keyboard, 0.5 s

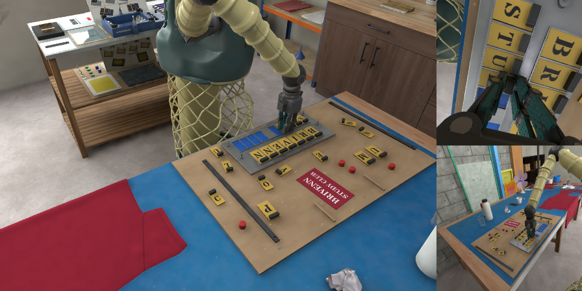R 272 801 1090, 0 100 0, 54 -1 -84, 21. Base. Camera 845, 0 64 77, 100 0 0

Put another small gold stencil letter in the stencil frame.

> a1 r21 s6 e2 z5
